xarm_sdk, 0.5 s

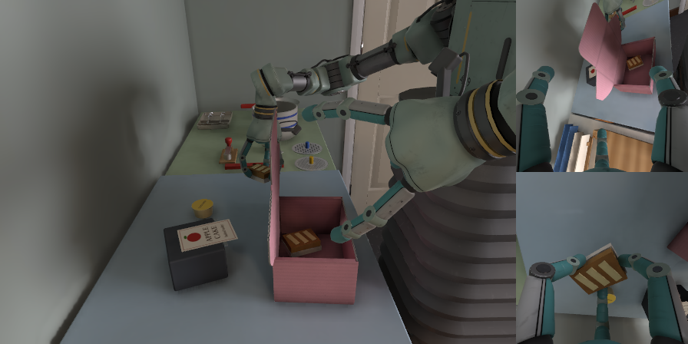R 490 -243 88, 10 9 -99, 24 96 11, 55, tips 0 -35 147, 30 17 147, -31 19 147. L 368 231 322, 48 -67 -56, -86 -50 -14, 142, tips 0 82 147, 71 -41 147, -71 -41 147. Base. Camera 466 610 509, 4 -90 -44, -100 -2 -5
right.set_servo_cartesian([490.3, -243.3, 87.9, 173.7, 4.1, 165.4])
right.set_gripper_position(328)
right.move_thumb(0.0, -35.4, 147.0)
right.move_index(29.9, 17.5, 146.8)
right.move_middle(-30.9, 18.8, 146.8)
left.set_servo_cartesian([367.6, 231.1, 321.6, -165.5, -54.8, -71.9])
left.set_gripper_position(850)
left.move_thumb(0.0, 82.0, 146.6)
left.move_index(71.1, -41.0, 146.5)
left.move_middle(-71.1, -41.1, 146.5)
base.move(0.0, 0.0, 0.0)

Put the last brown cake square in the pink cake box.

right.set_servo_cartesian([375.2, -190.3, 149.2, 168.9, 7.1, 170.6])
right.set_gripper_position(238)
right.move_thumb(0.0, -27.6, 145.1)
right.move_index(22.7, 13.0, 144.5)
right.move_middle(-22.6, 13.2, 144.9)
left.set_servo_cartesian([367.1, 230.7, 321.7, -165.3, -54.8, -72.0])
base.move(0.1, 0.0, 0.0)
